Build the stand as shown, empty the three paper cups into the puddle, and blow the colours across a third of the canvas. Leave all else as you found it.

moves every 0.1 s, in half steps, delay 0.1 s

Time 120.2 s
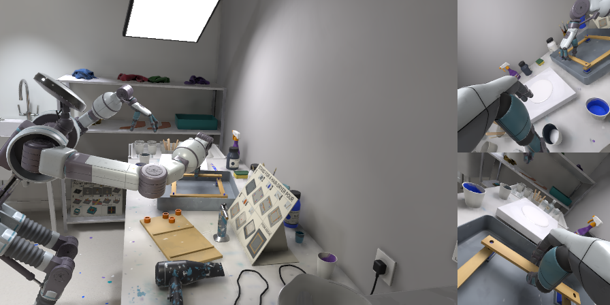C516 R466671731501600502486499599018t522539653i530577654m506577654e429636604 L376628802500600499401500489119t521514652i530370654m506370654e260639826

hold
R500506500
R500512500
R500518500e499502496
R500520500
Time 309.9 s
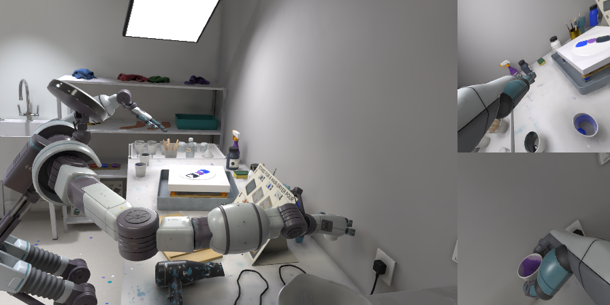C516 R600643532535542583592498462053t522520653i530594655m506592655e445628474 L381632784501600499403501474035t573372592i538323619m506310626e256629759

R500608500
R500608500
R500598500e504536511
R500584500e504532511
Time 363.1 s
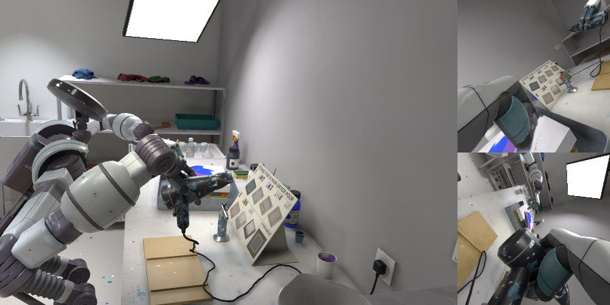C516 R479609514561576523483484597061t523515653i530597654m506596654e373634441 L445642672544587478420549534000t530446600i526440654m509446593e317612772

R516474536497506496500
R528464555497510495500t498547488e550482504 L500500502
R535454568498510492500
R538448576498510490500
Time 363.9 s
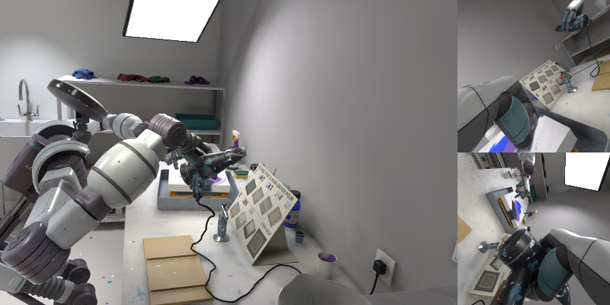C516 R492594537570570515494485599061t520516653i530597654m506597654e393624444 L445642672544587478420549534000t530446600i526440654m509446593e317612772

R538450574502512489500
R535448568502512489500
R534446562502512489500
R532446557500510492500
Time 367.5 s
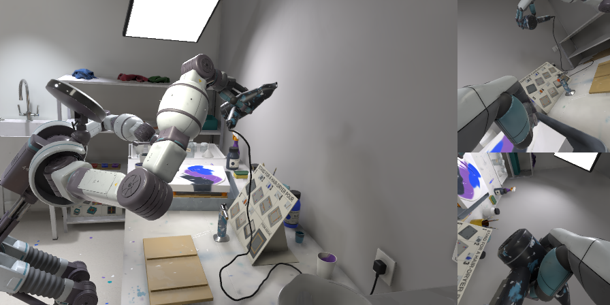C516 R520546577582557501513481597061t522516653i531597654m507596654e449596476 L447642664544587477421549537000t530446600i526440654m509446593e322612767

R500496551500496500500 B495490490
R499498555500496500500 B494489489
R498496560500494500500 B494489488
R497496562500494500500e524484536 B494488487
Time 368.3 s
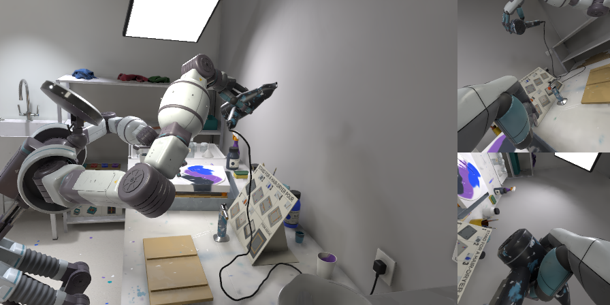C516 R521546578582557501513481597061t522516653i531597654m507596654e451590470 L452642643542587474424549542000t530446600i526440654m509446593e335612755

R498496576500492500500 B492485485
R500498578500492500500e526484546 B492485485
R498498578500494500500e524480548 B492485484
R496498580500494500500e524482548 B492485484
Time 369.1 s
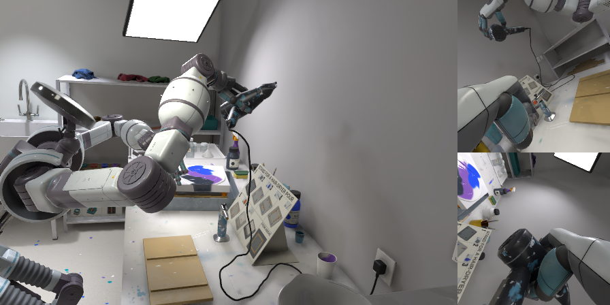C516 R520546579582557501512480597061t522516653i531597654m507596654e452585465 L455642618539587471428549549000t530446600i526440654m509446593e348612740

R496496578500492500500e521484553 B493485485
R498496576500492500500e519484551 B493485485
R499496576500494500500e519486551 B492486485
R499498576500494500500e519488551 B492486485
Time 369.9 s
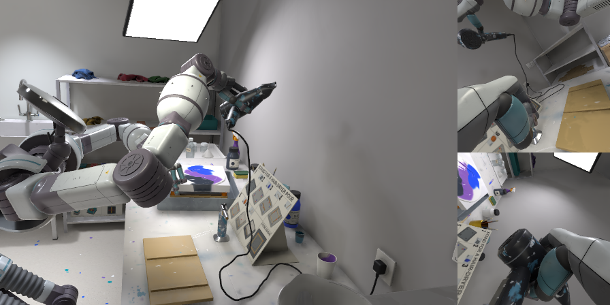C516 R520546579582557501512481597061t522516653i531597654m507596654e450579462 L456641589537587467433549555000t530446600i526440654m509446593e362612720

R500498557500496500500 B494489489
R497496554500496500500 B495490489
R494496550500496500500e507488533 B495491490
R499498543500496500500e506490529 B495492491
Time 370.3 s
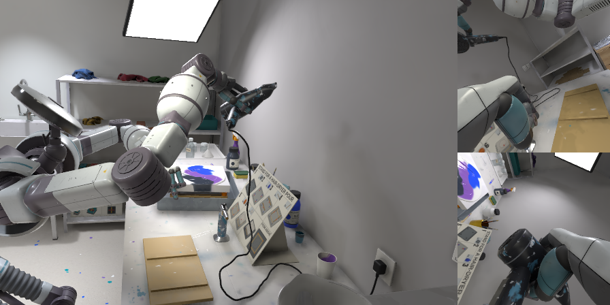C516 R520546579582557501512481597061t522516653i531597654m507596654e449578462 L456641580536587466434549557000t530446600i526440654m509446593e365612715

R500496539498496500500e506492529 B496492492
R499496535498496500500e506494527 B497493493
R498498531e505496522 B497494494
R499500525500498500500e504496518 B498495495
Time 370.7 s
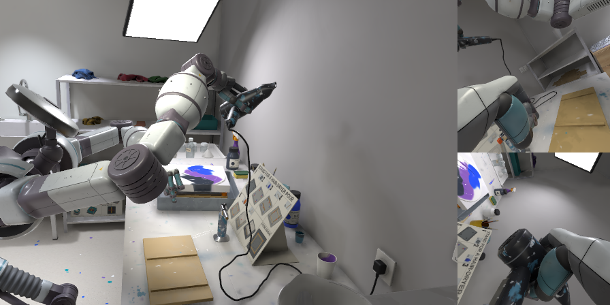C516 R520546579582557501512481597061t522516653i531597654m507596654e447576461 L456642572535587465436549559000t530446600i526440654m509446593e369612709

R496496521 B498496497
R499496513 B499498498
R498498509
R499498504
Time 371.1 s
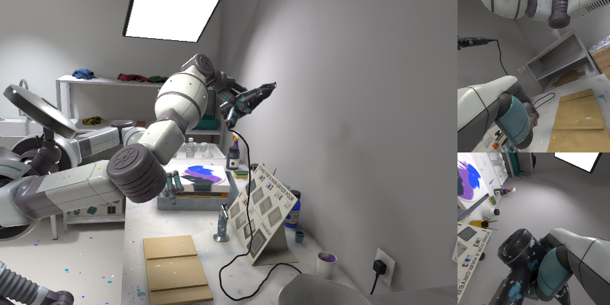C516 R520546579582557501512481597061t522516653i531597654m507596654e447576461 L456642570534587465436549560000t530446600i526440654m509446593e369612708

hold
hold
hold
L505514485
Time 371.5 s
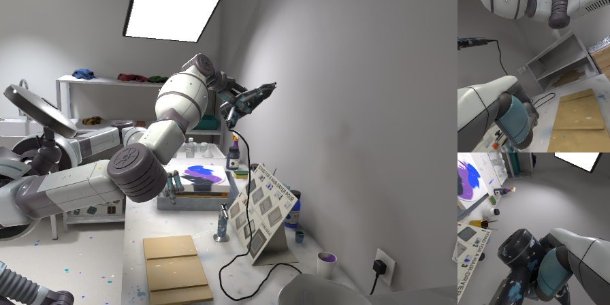C516 R520546580582557501512481597061t522516653i531597654m507596654e447576461 L456642570534587464437549560000t530446600i526440654m509446593e370612708

L511532467e541504481
L520550449e561506471
L524560440e573506460
L525568433e579512457
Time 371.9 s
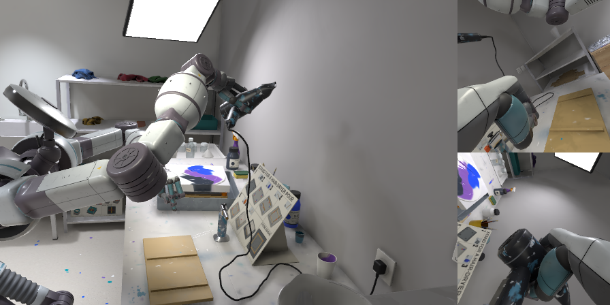C516 R520546580582557501512481597061t522516653i531597654m507596654e447575461 L459649562534587465437549560000t530446600i526440654m509446593e381613702

L525568433e580518451
L525566433e577516449
L525564435e574526444
L522564438e567526447
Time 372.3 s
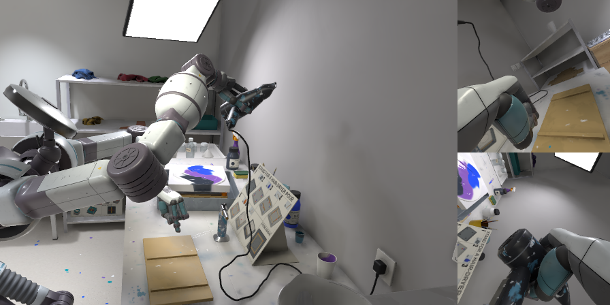C516 R520546580582557501512481597061t522516653i531597654m507596654e447576461 L465664548534587465437549560000t530446600i526440654m509446593e398617691

L521562446e555534452
L513556465e534538468
L505546485e517528482
L500538498e507510492
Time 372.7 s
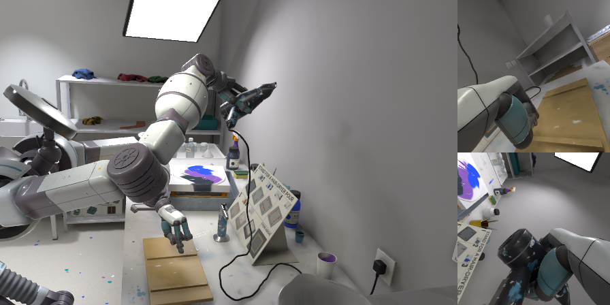C516 R520546580582557501512480597061t522516653i531597654m507596654e447576461 L468677538534587465436549560000t530446600i526440654m509446593e407623683

L497532505e500508500
L496518511e491508508
L493506518e485502515
L493498526e478496521
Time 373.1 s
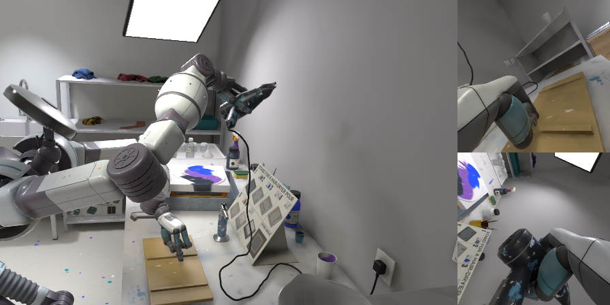C516 R520546580582557501512481597061t522516653i531597654m507596654e447576461 L468683539534587465437549560000t530446600i526440654m509446593e406624683

L494500532e474494524
L496500540e467494529
L495500546e462492533
L497500552i500503499e456492536
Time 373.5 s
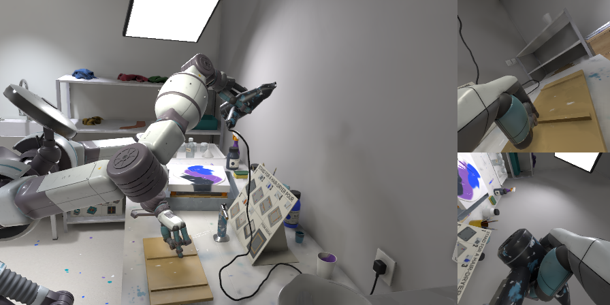C516 R520546580582557501512480597061t522516653i531597654m507596654e447576461 L467683546534587465437549560000t530446600i526438654m509446593e399623690

L495500554e454488536
L495500556i500505499e454486534
L495500554e454488532
L497500552i501506498e455488530
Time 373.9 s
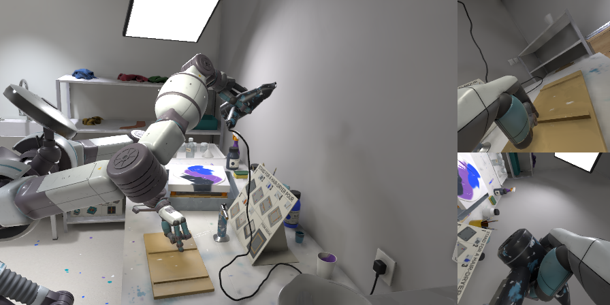C516 R520546580582557501512480597061t522516653i531597654m507596654e447576461 L466683557534587465437549560000t530445600i525437654m509446593e389621697

L497500552i501505498e457484527
L497502552i501506498e457482527
L497502554i501506498
L497502554i501508497
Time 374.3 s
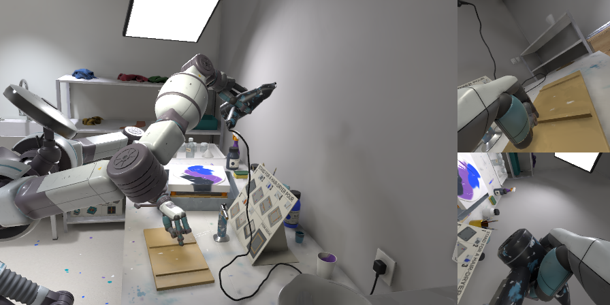C516 R520546580582557501512480597061t522516653i531597654m507596654e447576461 L465683567534587464437549560000t530445600i526438654m509446593e380618703

L497500554i501506498
L495502554i501506498
Rt502547488i498469492 L495502554i501507498
L497502554i501507498
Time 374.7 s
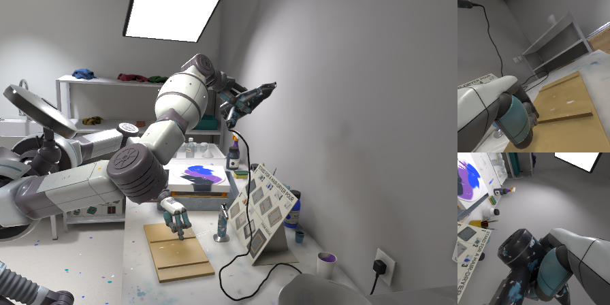C516 R520546580582557501512480597061t522516653i531597654m507596654e447576461 L464682578534587464437549560000t530445600i526439654m509446593e370616707

L498502551i501507498
L496498548
L498488541
L500466520
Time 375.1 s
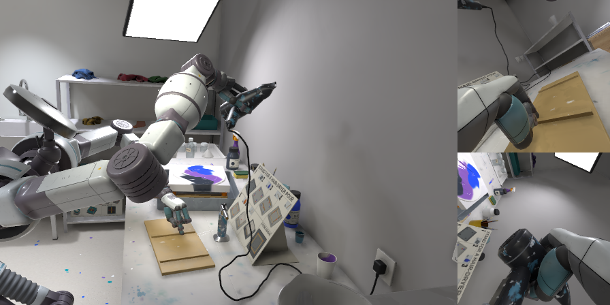C516 R520546580582557501512480597060t522516653i529597654m506596654e447576461 L463682588534587464437549559000t530446600i526441653m509446593e362612710

L500446500
L500446490i500501500
L500458492i500499500
L500478498i500498501
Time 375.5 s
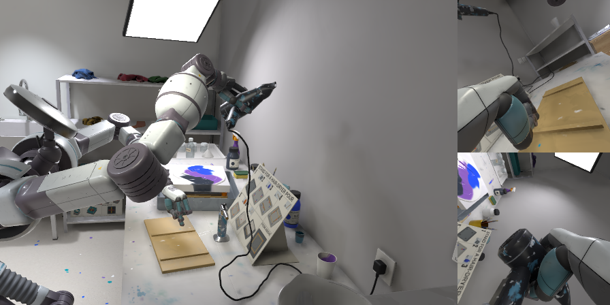C516 R520546580582557501512480597060t522516653i529597654m506596654e447576461 L463673589534587464437549559000t530446600i526442653m509446593e362604710

L500494500i500499500
L500500500
Li500499500
L502500500i500501500
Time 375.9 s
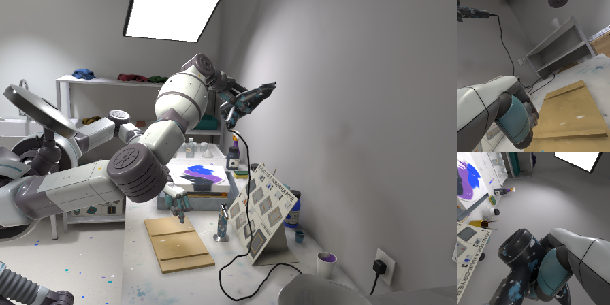C516 R520546580582557501512481597060t522516653i529597654m506596654e447576461 L463670589534587465436549560000t530445600i526441653m509446593e362601709

Rt501547488m501484496 L511504496503492504500i500502500
L525510493508484507500i500501500
L538516488511478512500
L549518488513474514500i500499500
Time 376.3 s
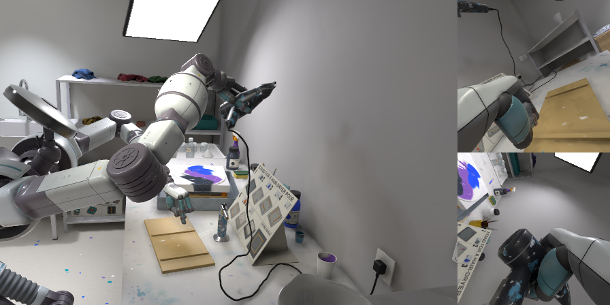C516 R520546580582557501512481597060t521516653i529597654m507596654e447576461 L466672588534589469432546557000t530445600i526441653m509446593e366600708

L542524487513476512500
L531532490510482508500
L516536497505490505500i500499500
L505534503
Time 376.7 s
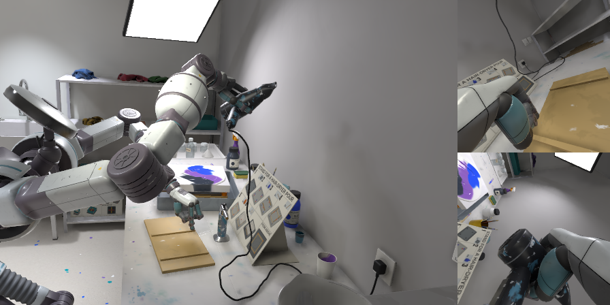C516 R520546579582557501512480597060t521516653i529597654m507596654e447576461 L475677586529594481420535548000t530446600i526441653m509446593e379597701

L497522513
R498500498 L494512522
R501516485498498502500 L493502526
R508534468499496506500 L494500530
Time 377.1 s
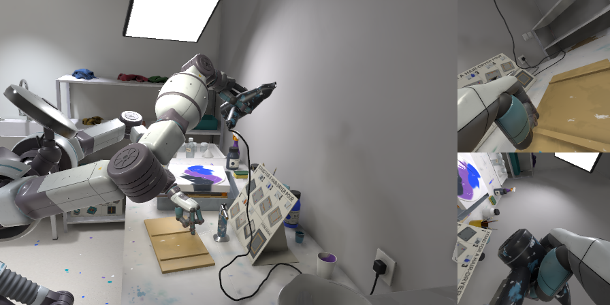C516 R520547580582557501512481597060t521516653i529597654m507596654e447577460 L475683589529594482419534547000t530446600i526441653m509446593e378600702

R516556448498494511500 L494500532
R517572437499492513500e496552440 L496498529
R519580433499490513500e493554436 L497486523i499499500
R517580435499490513500e489554437 L497470517
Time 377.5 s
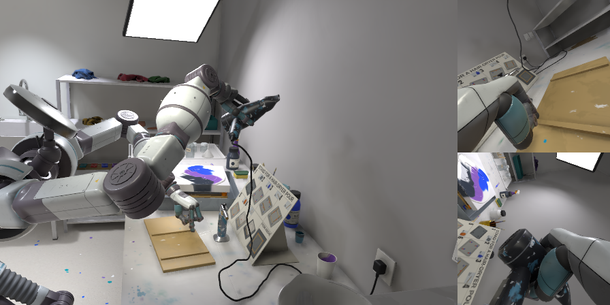C516 R523561568578562505509482598060t521516653i529597654m507596654e446588448 L474682595529594482419534547000t530446600i526440654m509446593e373599705

R517578437497492513500e489554445 L495448507
R517580435497492513500 L491434498
R519576433499492513500e485548450 L478420503
R519578433499492515500e482546451 L460414513
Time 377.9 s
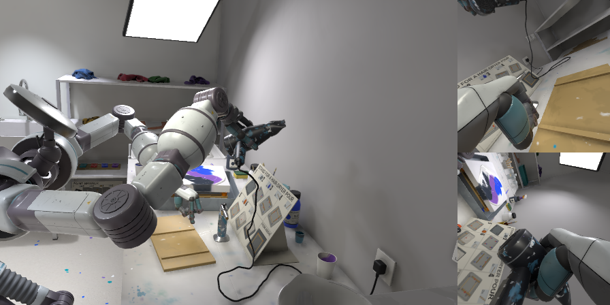C516 R526576557573568509504483599060t521516653i529597654m507596654e444597439 L473673597529594482419535547000t530446600i526440654m509446593e369592705

R513578436497492515500e483546457 L447410521e421454514
R506576442497490513500e481544459 L442416526e414470518
R498578443497490513500e476544456 L450430523
R490580443497492513500e475540456 L463446518
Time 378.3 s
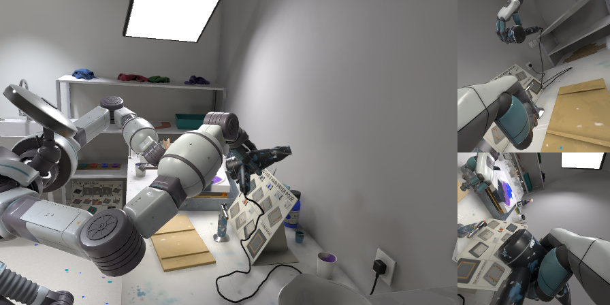C516 R529596541565575514498484599060t520516653i529597654m507596654e439610426 L462652601530594482419535547000t530446600i526440654m509446593e350582708

R478584445497492515500e467542452 L479470508
R467582450497490517500e468538456
R454578456497490517500e466536456
R445576462497490515500e459532451
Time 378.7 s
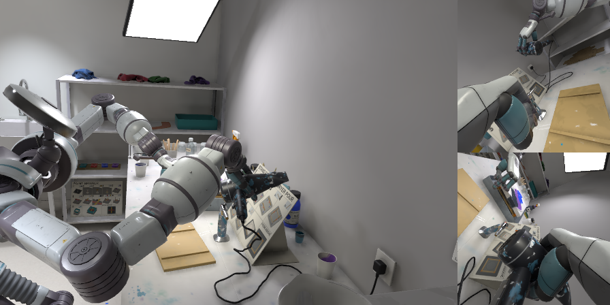C516 R525612531558580516493485599060t520516653i529597654m507596654e434617418 L458647603530594482419535547000t530446600i526440654m509446593e346580709

R436570466497490515500e460526455
R430568470497490515500e456526454 L498498500
R429568472497490515500e456524458
R431568472497490515500e455522458
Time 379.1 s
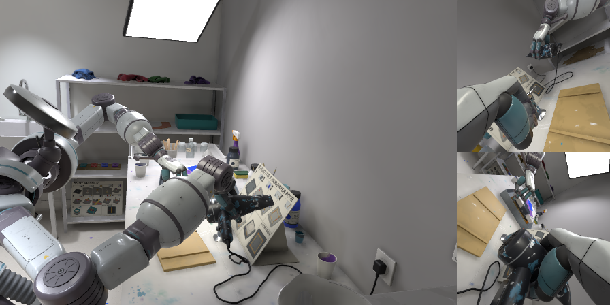C516 R509631523547586520487485598060t520516653i529597654m507596654e422625406 L458647603529594482419535547000t530446600i526440654m509446593e346580709

R431570472497490517500e455520460
R431570472497490517500e453520461
R431570472497490515500e454516465
R431570474497488515500e457514468
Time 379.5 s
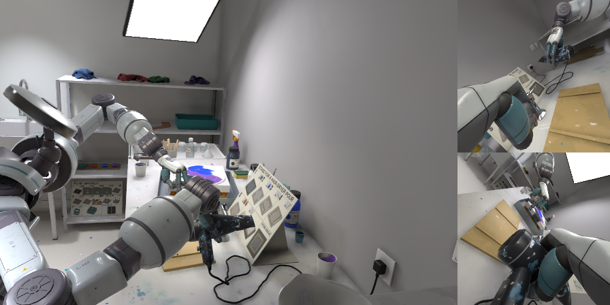C516 R496645518538590522482484597060t520516653i529597654m507596654e414628399 L458647603529594482419534547000t530446600i526440654m509446593e346580708

R438570476497490515500e462512473
R445572479497492515500e464514477
R456574483498492511500e470514482
R463572487500494508500e472514483
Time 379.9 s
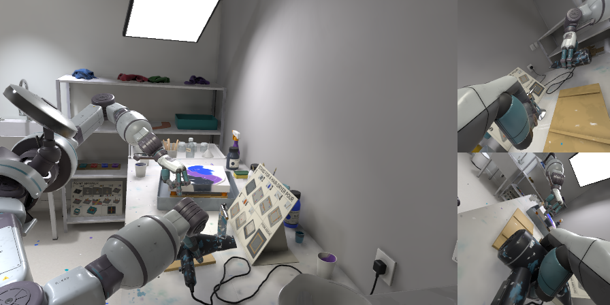C516 R482660513528593523477483596060t519516653i529597654m507596654e405631393 L458647603529594482419534547000t530446600i526440654m509446593e346580708

R474560491e482514492
R481544496497498505500e488506492
R491524498
hold
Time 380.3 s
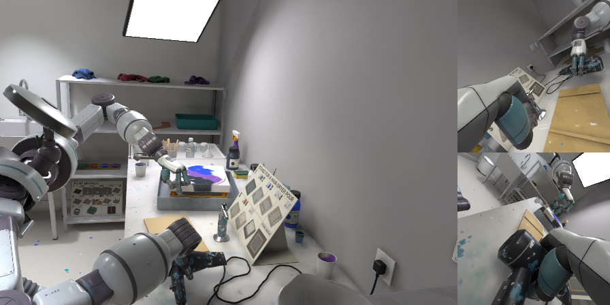C516 R476675511524594523474483595060t519516653i529597654m507596654e400634390 L458647603529594482419534547000t530446600i526440654m509446593e346580708

Rt505546488m500484496
R498496500
hold
hold
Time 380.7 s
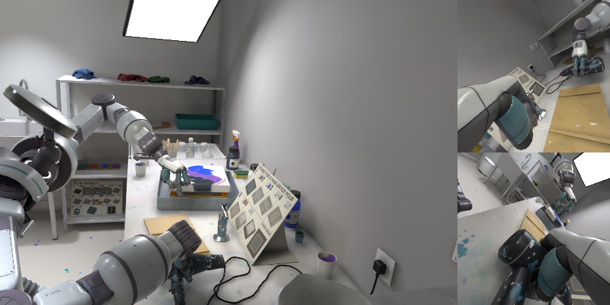C516 R476675511523594523474483595060t519516653i529597654m506596654e400634390 L458647603529594482419534547000t530446600i526440654m509446593e346580708

hold
R500506498
R499514496498502502500
R499522494496504503500
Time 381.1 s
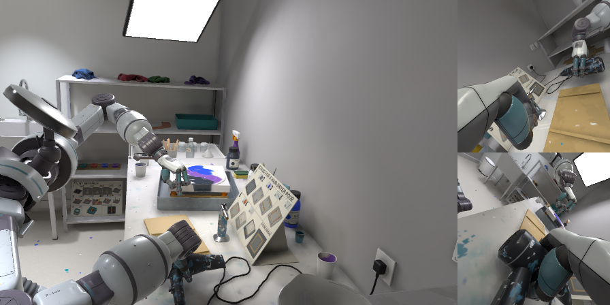C516 R476676511523594523474483595060t519516653i529597654m506596654e400634390 L458647603529594482419534547000t530446600i526440654m509446593e346580708

R497526495496504503500
R497522496
R500516498498502500500
R500510498
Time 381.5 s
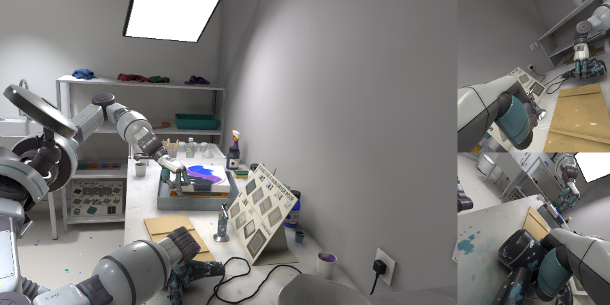C516 R475682509522595521477484596060t519516653i529597654m506597654e400636390 L458647603529594482419534547000t530446600i526440654m509446593e346580708

R498506500
R500504500
R500504500
hold
